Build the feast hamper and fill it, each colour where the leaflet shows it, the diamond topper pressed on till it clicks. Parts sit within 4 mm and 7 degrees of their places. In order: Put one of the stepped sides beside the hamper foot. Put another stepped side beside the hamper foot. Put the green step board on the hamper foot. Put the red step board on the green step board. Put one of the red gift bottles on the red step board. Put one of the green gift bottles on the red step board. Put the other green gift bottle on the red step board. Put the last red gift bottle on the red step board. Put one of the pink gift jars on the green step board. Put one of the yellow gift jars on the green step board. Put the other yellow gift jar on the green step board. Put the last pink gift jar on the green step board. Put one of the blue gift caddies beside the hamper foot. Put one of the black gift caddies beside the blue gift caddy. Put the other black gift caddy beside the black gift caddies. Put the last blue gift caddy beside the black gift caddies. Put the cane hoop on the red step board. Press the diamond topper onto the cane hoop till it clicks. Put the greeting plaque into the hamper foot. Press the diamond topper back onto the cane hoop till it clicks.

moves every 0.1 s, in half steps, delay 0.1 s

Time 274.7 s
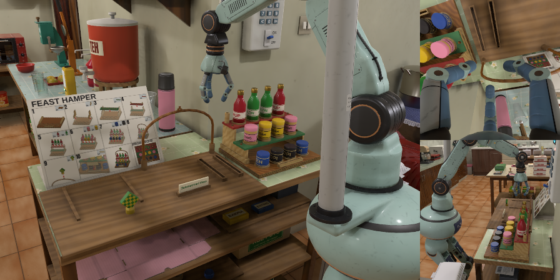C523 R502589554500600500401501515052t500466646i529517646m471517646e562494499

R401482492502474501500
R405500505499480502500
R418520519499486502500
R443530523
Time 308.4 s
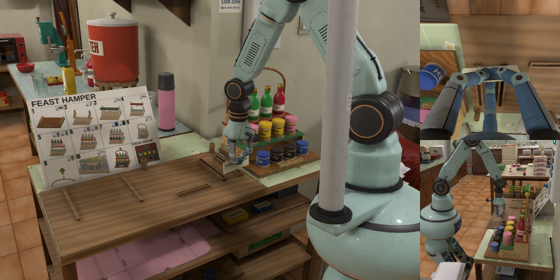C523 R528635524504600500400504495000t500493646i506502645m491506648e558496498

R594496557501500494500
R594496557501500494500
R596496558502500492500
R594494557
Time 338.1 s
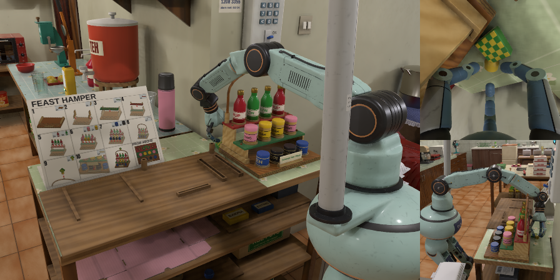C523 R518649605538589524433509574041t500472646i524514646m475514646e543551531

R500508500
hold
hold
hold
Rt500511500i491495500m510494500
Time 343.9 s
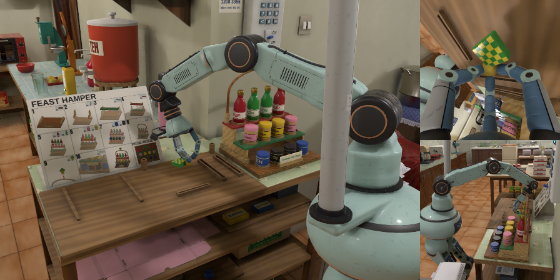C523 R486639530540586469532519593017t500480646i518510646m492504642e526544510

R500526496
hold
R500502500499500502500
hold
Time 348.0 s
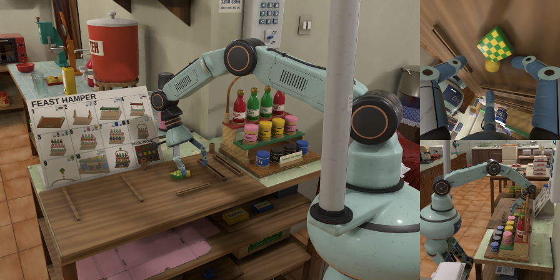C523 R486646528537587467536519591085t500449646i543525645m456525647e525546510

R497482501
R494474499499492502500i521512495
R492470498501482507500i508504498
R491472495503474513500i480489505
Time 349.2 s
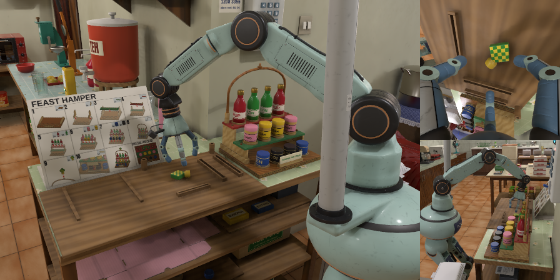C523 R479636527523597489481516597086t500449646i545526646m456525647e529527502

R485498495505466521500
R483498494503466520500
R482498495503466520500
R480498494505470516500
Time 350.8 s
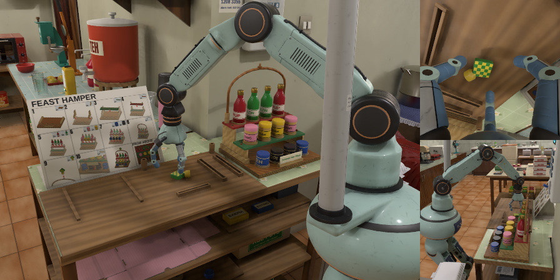C523 R471643525500600500441500581086t500449646i544526646m456525647e530522499

R501532498
R500526500
R500514500
hold
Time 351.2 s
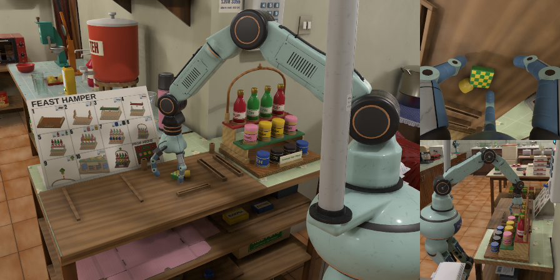C523 R471650525500600500441500581086t500449646i544526646m456525647e528527500

R500500500
hold
Rt500506500i495497500m505497500
Rt500512500i489494500m510494500
Rt500512500i489494500m510494500
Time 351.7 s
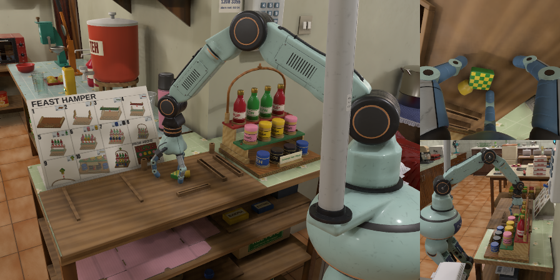C523 R471651525500600500441500581081t500452646i542525646m458524647e528527500

Rt500511500i490494500m510494500
Rt500503500i497498500m504498500
Rt500504499i496497499m506496498
hold
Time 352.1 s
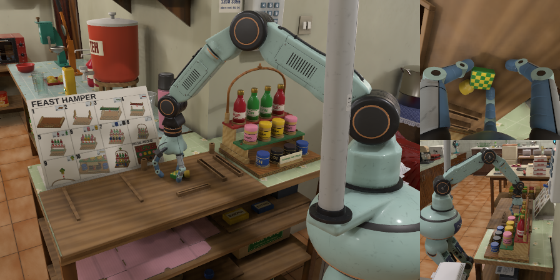C523 R471651525499600500441500581062t500461647i532519646m466521647e528527500

Rt500507499i495497499m507494498
Rm505493499
hold
hold
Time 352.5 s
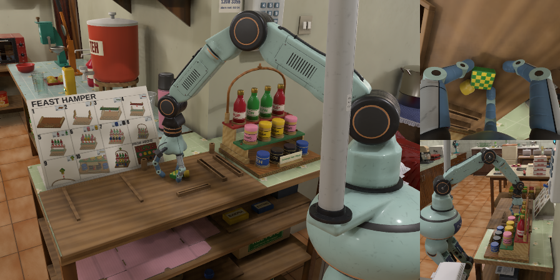C523 R471651525499600500441500581057t500462647i528516645m467521646e528527500

hold
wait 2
R500496500
R500488500
R500480500
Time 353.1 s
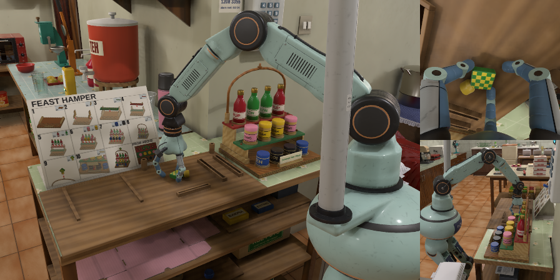C523 R471651525499600500441500581056t500462647i527516645m467521647e528527500

R500474500m505491499
R500472500
R500472500
R500480500503502504500
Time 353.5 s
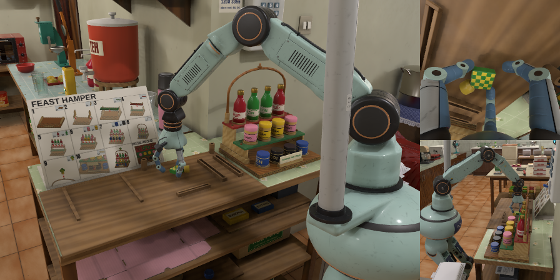C523 R471646525499600500441500581057t500462647i527516645m466521647e530524499

R500488500503504508500
R500490500503506511500
R502490501504506513500
R500490500503506515500
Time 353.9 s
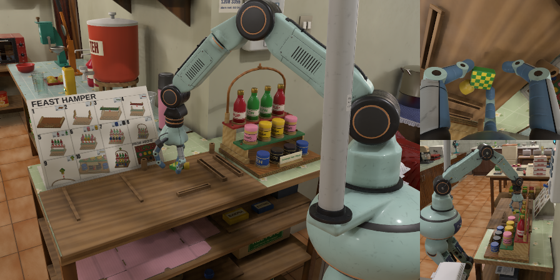C523 R471642525494600502444495583057t500462647i527516645m466520647e532520499

R500490500505506516500
R501486503506508519500
R502484501505510521500
R502484501506510523500
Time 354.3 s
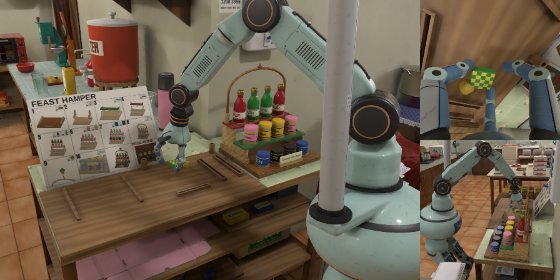C523 R471640525482598506449485585057t500462647i527516645m466520647e536514498

R502484501507510526500
R501484503508512529500
R499484502507514530500
R500486500508514533500
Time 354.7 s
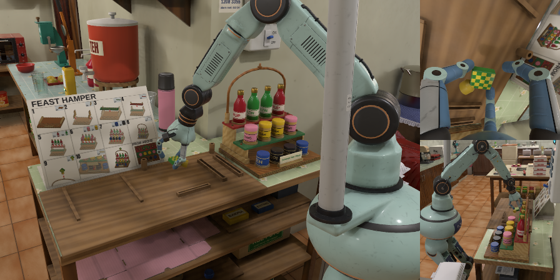C523 R470636526465593514461472588057t500462647i527516645m466520647e540509496

R502488501509514536500
R500490500508514538500
R499492502508514538500
R499494502508514538500
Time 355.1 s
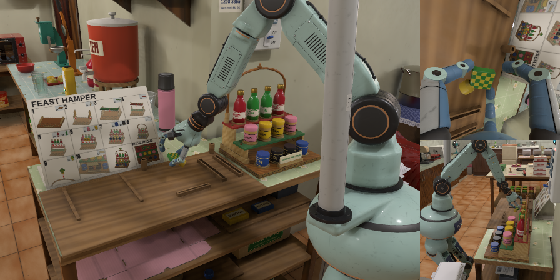C523 R470633526444579524480459589057t500462647i527516645m466520647e542506496

R500498500508514538500
R500502500508512538500
R499504502508510538500
R499508502509510536500
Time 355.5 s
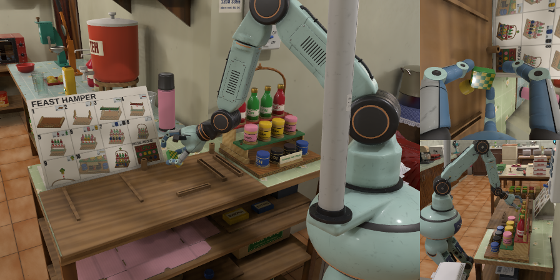C523 R469632527428560535501451587057t500462647i527516645m466520647e539511498

R497510501507508535500
R497510501506508532500
R499510502506508528500
R500512500507506526500
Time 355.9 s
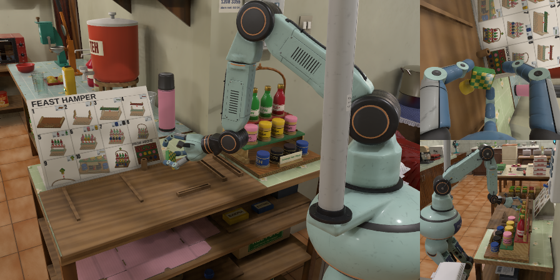C523 R469633528418538542520449584057t500462647i527516645m466520647e531522501

R499512502505504525500
R497510501505504521500
R497508501504504518500
R498508499504502518500
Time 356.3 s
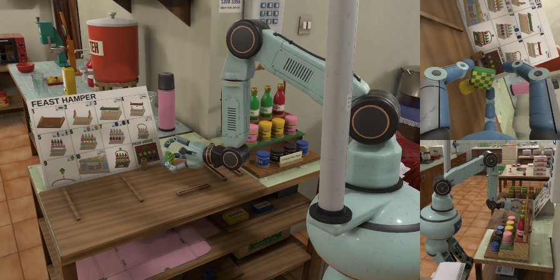C523 R468634528414522547532451581057t500462647i527516645m466520647e526534503

R499506502503502515500
R501506503503502513500
R500506500503502511500
hold
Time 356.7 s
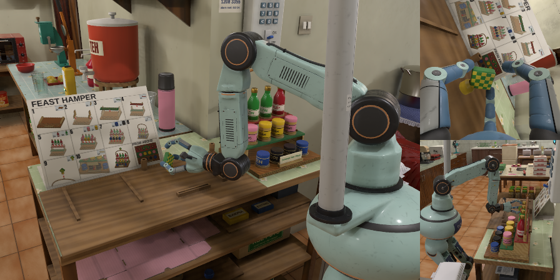C523 R468635528413511549539453579057t500462647i527516645m466520647e523542504

R500502500501500503500
R502500501
hold
R500500500
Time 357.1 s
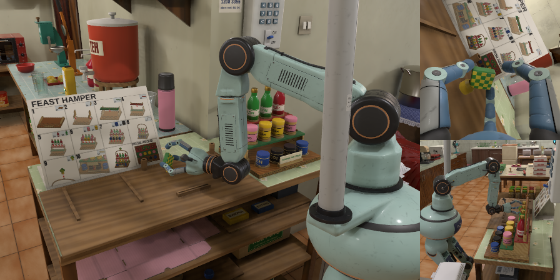C523 R468636528413508549540453579057t500462647i527516645m466520647e522544504

R498506499
R500512500
R500516500
R500514500
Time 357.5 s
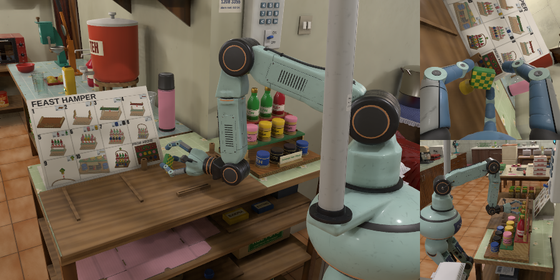C523 R468637528413508549540453578057t500462647i527516645m466520647e522546504

R500512500
R500508500
R500506500
hold
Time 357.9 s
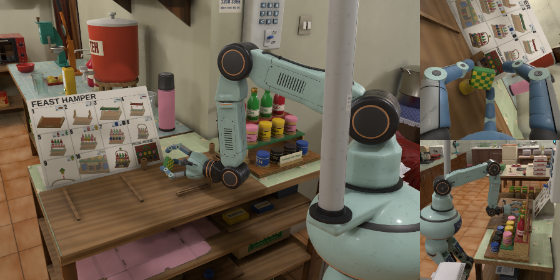C523 R468640528413508549540453578057t500462647i527516645m466520647e521548504

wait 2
Rt500503499m503496499
Rt500499500m501500500
Rt500498500i502501500m498501500
Rt500496500i504502500m496502500
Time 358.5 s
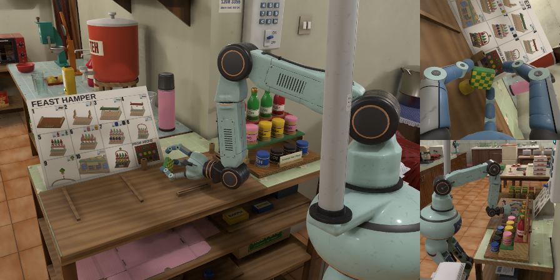C523 R468640528413508549540453578057t500461647i527516645m466521647e521549504

Rt500490500i512507501m490505500
Ri512507501m492504500
Rt500495500m496502500
Ri505503500
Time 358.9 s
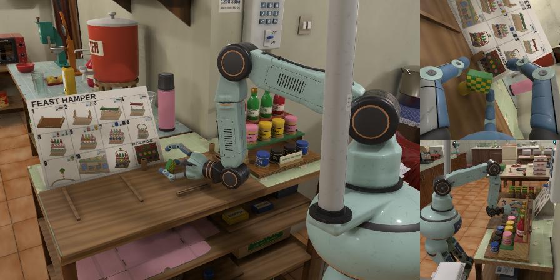C523 R468640528413508549540453578076t500452647i536521646m459525647e521549504

Rm501499499
hold
Rt500501500
R503498499
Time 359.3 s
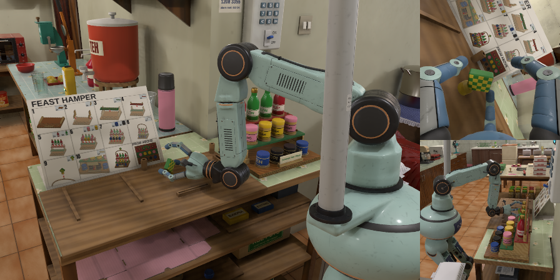C523 R468640528413508549540453578080t500451647i541523646m459524647e521549504

R509494496
R519486489
R525480486
R528478485
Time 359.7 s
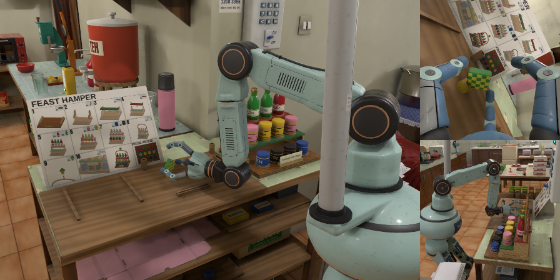C523 R470639527413508549540453579079t500452647i541524646m459524646e521547504

R522482487
hold
hold
hold
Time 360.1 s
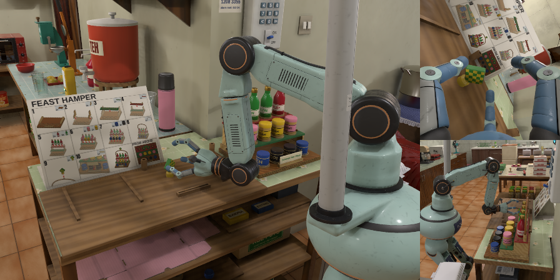C523 R475635525413508549540453579079t500452647i541524646m459524646e522544504

hold
R499496502501500494500t500506499i495497500m505497500
R499490502500498487500t500512499i490494500m510494500
R497488501502496483500t500512500i490494500m510494500
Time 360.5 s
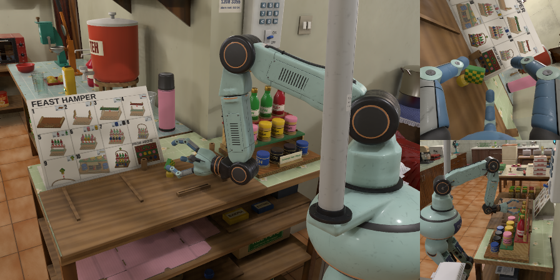C523 R474634525413510549539451578074t500455647i539522646m461523646e522543503

R496486503502496479500t500512500i490494500m510494500
R495484502501496476500t500501500i497499500m502498500
R496482503503494472500t500505499i493496499m507496499
R494480504503492468500t500501500i499500500m501500500
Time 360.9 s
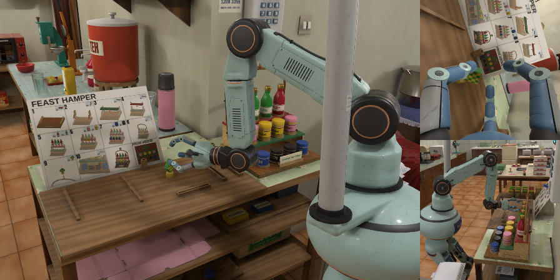C523 R474632525415524546528445579052t500466646i529517646m470517646e526532502

R494480504501490462500t500505499i495497499m505497499
R494480504501486458500t500502501i499499501m502499501
R491478504503484454500t500502500i497498500m503498500
R490478506502482452500t500499501i501501501m499501501
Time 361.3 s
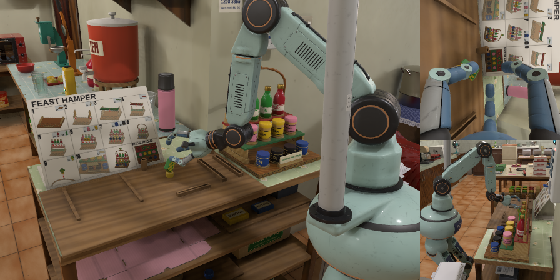C523 R472628526421546540504439579044t500470646i526515646m474515646e535516499

R490482506500478448500t500500501i500501500m499500500
R489486508500474444500t500500501i501501500m499500500
R490490506499472445500t500501500
R488496505498470447500
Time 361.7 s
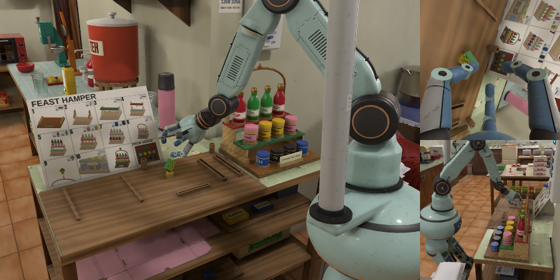C523 R470625527438573528467443576044t500470647i526515646m474515646e546503495

R487500507498470447500
R490506506495472453500
R491508504493472456500
R492510503493474461500
